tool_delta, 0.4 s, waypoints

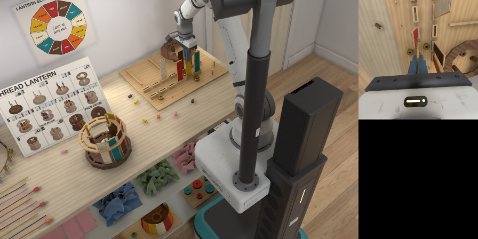R -44 956 1320, 0 100 0, -59 0 81, 4. Base. Camera 1092, -6 72 69, 100 9 0

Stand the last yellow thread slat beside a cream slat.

R512498353500500501496 B500500500
